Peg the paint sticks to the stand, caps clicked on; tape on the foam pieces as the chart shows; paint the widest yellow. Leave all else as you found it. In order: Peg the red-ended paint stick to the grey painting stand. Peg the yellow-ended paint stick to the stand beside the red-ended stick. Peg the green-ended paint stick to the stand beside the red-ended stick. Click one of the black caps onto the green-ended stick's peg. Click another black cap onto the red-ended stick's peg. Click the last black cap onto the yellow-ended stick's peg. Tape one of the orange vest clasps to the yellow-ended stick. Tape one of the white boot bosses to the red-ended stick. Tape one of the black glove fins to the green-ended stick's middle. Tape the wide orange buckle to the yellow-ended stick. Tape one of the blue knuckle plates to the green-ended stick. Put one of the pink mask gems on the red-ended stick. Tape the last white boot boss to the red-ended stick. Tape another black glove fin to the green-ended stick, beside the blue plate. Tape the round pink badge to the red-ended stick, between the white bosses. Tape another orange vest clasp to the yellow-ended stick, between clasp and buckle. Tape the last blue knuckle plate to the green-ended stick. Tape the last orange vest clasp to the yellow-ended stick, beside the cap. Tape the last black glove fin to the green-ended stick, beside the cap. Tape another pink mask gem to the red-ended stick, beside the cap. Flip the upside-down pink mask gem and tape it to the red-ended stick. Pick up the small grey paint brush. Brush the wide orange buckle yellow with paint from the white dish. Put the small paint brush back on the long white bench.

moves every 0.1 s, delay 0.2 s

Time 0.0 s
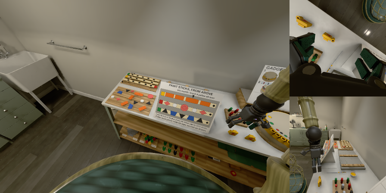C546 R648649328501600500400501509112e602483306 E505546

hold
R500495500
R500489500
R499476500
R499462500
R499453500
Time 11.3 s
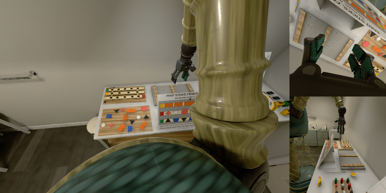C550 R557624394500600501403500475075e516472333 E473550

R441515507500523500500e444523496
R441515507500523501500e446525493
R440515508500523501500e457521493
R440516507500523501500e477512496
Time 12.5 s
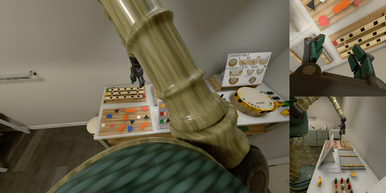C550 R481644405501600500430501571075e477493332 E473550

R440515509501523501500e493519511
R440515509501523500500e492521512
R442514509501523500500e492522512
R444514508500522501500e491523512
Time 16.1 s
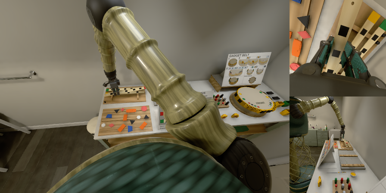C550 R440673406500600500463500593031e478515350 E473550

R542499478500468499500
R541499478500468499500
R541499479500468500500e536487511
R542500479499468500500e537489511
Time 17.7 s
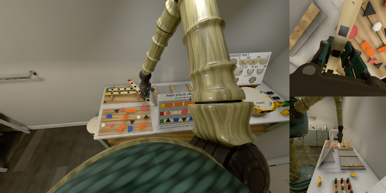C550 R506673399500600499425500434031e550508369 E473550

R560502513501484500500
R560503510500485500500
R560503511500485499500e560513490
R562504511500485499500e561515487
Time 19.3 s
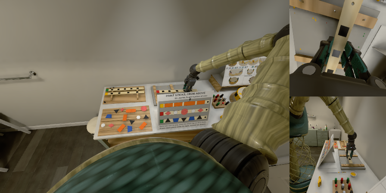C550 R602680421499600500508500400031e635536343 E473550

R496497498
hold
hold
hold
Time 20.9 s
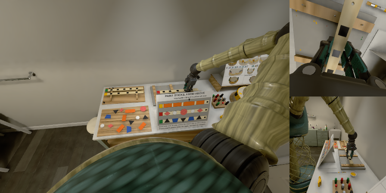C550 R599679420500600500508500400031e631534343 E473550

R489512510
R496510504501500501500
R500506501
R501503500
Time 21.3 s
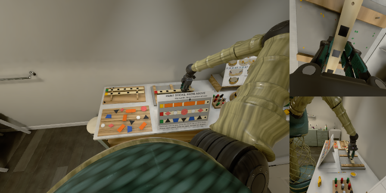C550 R595684426501600499509499400031e629540351 E473550

hold
hold
hold
hold
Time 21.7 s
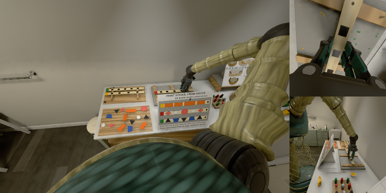C550 R596685427500600500509500400031e630541351 E473550

R499498499
R501498499
R501499499
hold
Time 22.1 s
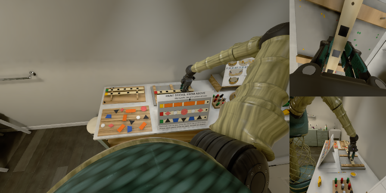C550 R595685426500600500509500400031e628540350 E473550

hold
hold
R498501499
R497503499
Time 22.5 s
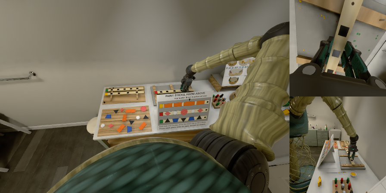C550 R595685426500600500509500400031e628540350 E473550

R497504499
R498504499
R500506499
R500507499
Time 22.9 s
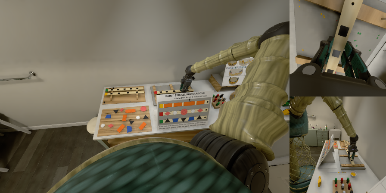C550 R594686426500600500509500400031e627540351 E473550

R500508499
R501508499
hold
hold
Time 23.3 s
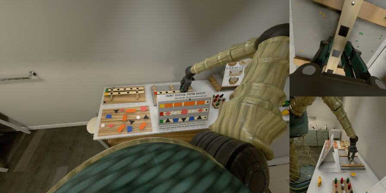C550 R595689427500600500510500400031e628542352 E473550

hold
R501501499500500500513
hold
hold
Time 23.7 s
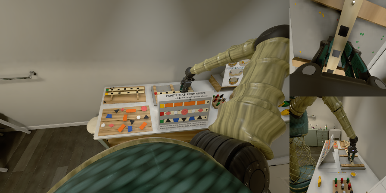C550 R596690427500600500510500400031e629543353 E473550

hold
R499495499
R498488499
R492479499e503490494
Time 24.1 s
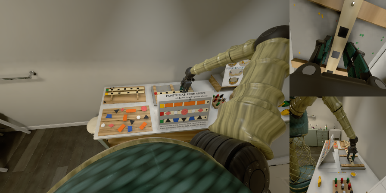C550 R596690427500600500510500400044e629544353 E473550

R482471499e500486495
R468471500
R451479500
R440485500
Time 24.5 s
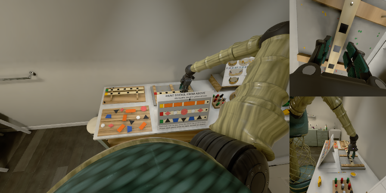C550 R590681426499600501510501400044e625536351 E473550

R436487500e467491520
R436487499500501500500e469495518
R437487498e470497517
R438488499
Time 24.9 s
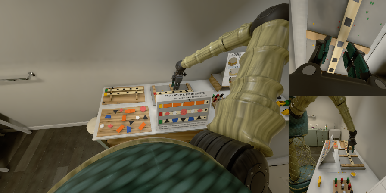C550 R564675426500600500509500400044e606527358 E473550

R440489501
R442490503
R443491503e467500513
R445491503e466499512
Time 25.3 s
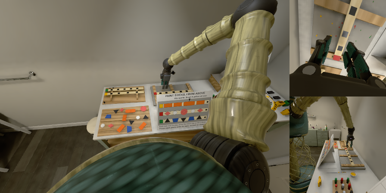C550 R540669427501600500509500400044e592523367 E473550

R446492502499501501500e463497511
R442489502e460496510
R438487500e459496508
R437487498e459498507
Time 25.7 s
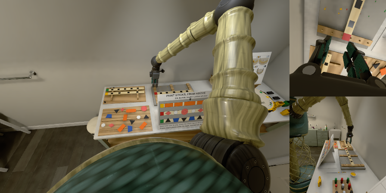C550 R519666428500600500508500400044e580522371 E473550

R438487499e459499506
R442488501e460500505
R448491502e462500503
R456493501e469501502
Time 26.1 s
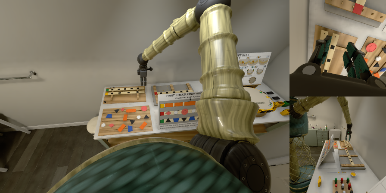C550 R491660429501600500508500400044e558521376 E473550

R468494500e480501501
R482495499e490501500
R494497499
hold
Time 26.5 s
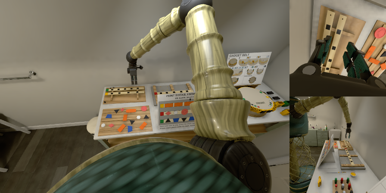C550 R474658429500600500508500400044e548522376 E473550

hold
hold
hold
R500500499500501500500
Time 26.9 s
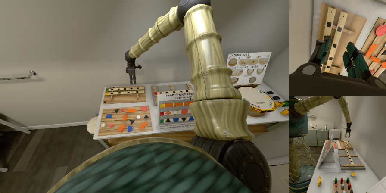C550 R473657429500600500508500400044e547521376 E473550

R501501500
hold
hold
hold
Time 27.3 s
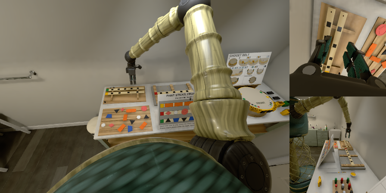C550 R473657430500600500507500400044e547522376 E473550

R500508499
R499520499
R498538499
R497551499
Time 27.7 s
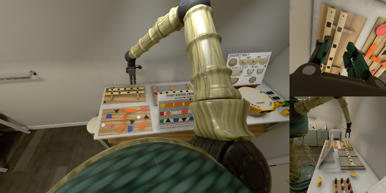C550 R473660430500600500507500400044e546524378 E473550

R497556498e484536512
R497552497e486534510
R499541498e489528507
R499529499e492519504
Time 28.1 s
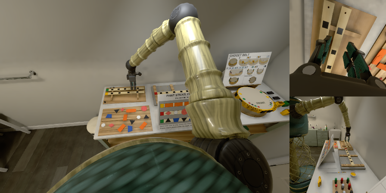C550 R473678429500600499507499400044e541534381 E473550

R499521499e494514503
R499516499501499500478e496511502
R500510499e498507501
hold
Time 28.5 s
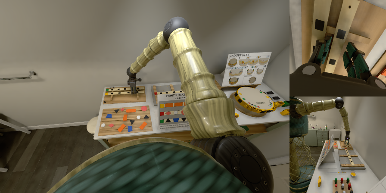C550 R472694429500600499507499400044e536546384 E473550

hold
hold
hold
R499492500
R500483500
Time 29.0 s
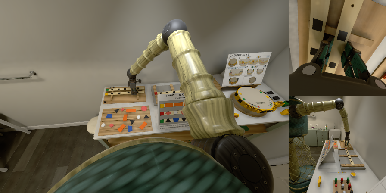C550 R472695429500600500508500400031e536546384 E473550

R501468500
R507459499
R525464502
R544478504e543483496
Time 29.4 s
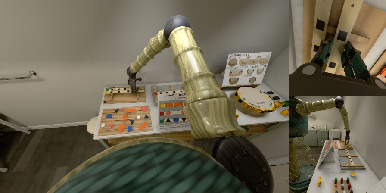C550 R472688429500600500508500400031e538540382 E473550

R556491506
R560498507
R560501506
R559500505500500500500
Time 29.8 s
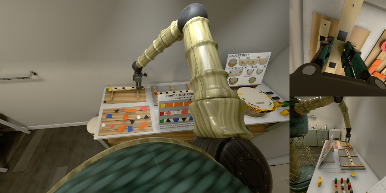C550 R491677431500600500508500400031e558531379 E473550

R560500504e547502492
R561501505e547504491
R561502506e546504489
R559501506e543504488
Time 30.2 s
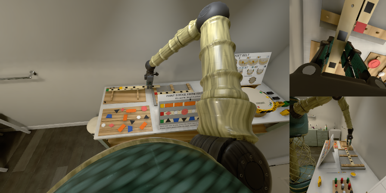C550 R514677433499600500508500400031e573531377 E473550

R559501506e543506487
R559500505e541506486
R559500505500499499500e540507485
R559501505e539509484
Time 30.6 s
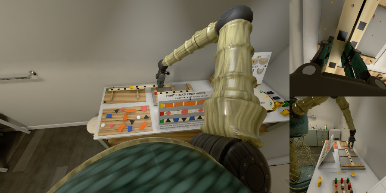C550 R544678436499600500508500400031e598534370 E473550

R558501506
R559501505500500500500
R559500505
R559500505e534514481
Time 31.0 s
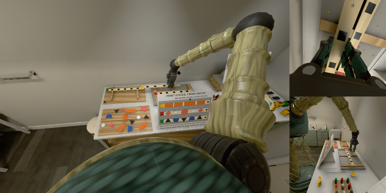C550 R569679438500600500509500400031e614538362 E473550

R556501505e531515482
R550501505e525514485
R536500503
R522499501
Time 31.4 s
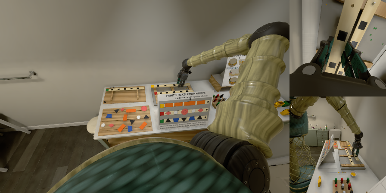C550 R594679441499600500509500400031e628544354 E473550

R509498500
hold
hold
hold
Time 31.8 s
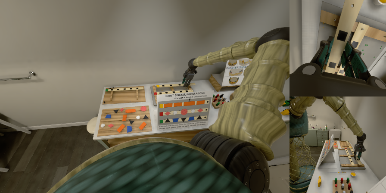C550 R601680440499600500509500400031e627545351 E473550

hold
hold
R494497497
R493497497
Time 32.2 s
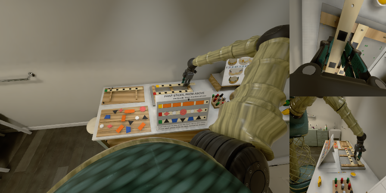C550 R597680439499600500509500400031e623543349 E473550

R493497497
R494498497
R496499497
hold
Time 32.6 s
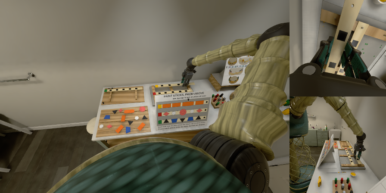C550 R595679438500600500509500400031e622541349 E473550

hold
hold
R494504504
R489507508
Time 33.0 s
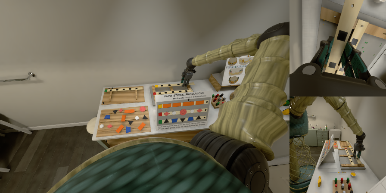C550 R596679438500600500509500400031e623542349 E473550

R485511512500499500500
R484512513
R489512509
R495510504
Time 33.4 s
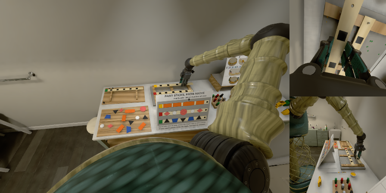C550 R593681442500600500510500400031e620543354 E473550

R499506500
hold
hold
hold
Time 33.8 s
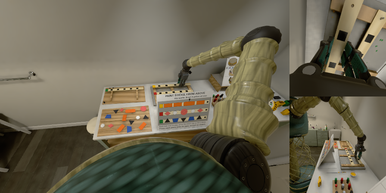C550 R592685446500600500510500400031e618546359 E473550

hold
hold
R502501501
R503501501
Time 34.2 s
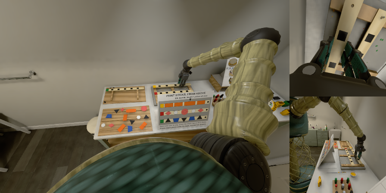C550 R594685447500600500510500400031e622548361 E473550

R503501501
R503500501
R502500500
hold
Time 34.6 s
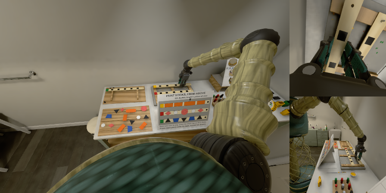C550 R595686447499600500510500400031e621549360 E473550

R498498499
hold
hold
R496499497
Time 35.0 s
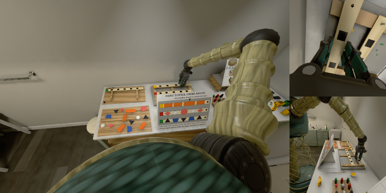C550 R594686447499600500510500400031e619548359 E473550

R494501497
R495503497
R497504498
R498505498
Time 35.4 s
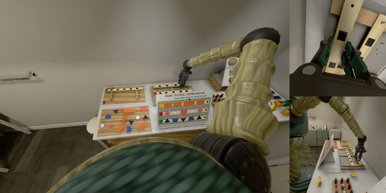C550 R592687446499600500510500400031e617548359 E473550

R498508498
R499511499
R500511499e505518501
R501507499e504513500
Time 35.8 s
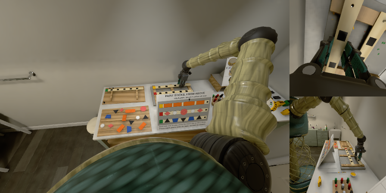C550 R592688446501600500510500400031e616549361 E473550

Re501507501
R501503499
hold
R501502499500500499513
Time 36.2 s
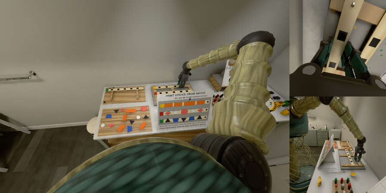C550 R594690447499600500510500400031e619552362 E473550

hold
hold
hold
R500499500
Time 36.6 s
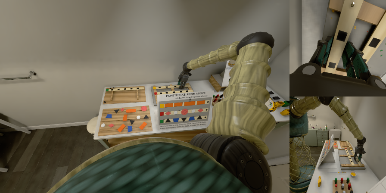C550 R595691447499600500510500400044e620552362 E473550

R500492499
R497484499
R488475499
R477471499
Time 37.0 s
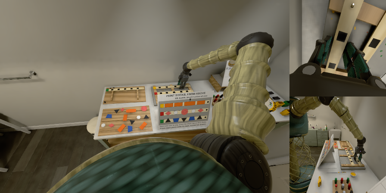C550 R595689447499600500510500401044e621550361 E473550

R460475498e486481504
R446482497e476484511
R438486497500501499500e470487515
R436487496e468490516
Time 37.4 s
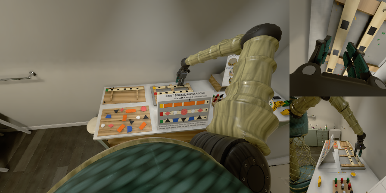C550 R581679446499600500510500400044e612541362 E473550

R436488495e468493515
R437487496
R439488497
R439489497
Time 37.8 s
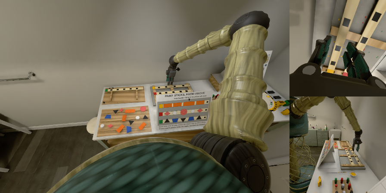C550 R554674444500600500509500400044e595534367 E473550

R440490497e468499512
R444491498e469499510
R445491500499501501500e466497509
R445491500e462496508
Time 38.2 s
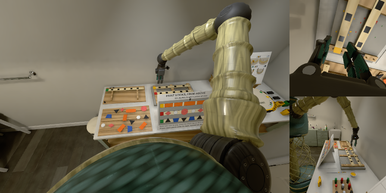C550 R531669445501600500509500400044e584531375 E473550

R441489498e461494506
R437487496e460495505
R437487495e459497505
R440488496e460499504
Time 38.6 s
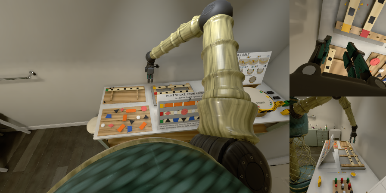C550 R505665444500600499508499400044e564529377 E473550

R445489499501501501500e463499502
R451492499
R463493498
R476494498
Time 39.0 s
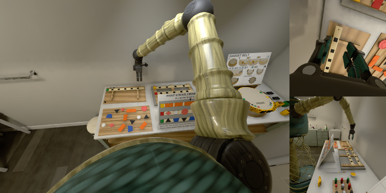C550 R481660443500600500507500400044e548528379 E473550

R488496499
hold
hold
R500500500
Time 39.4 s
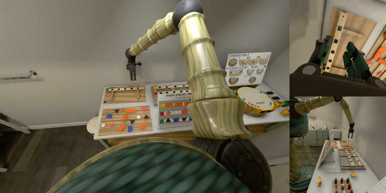C550 R472658443500600500507500400044e544528379 E473550

hold
R498498498
R497498498
hold
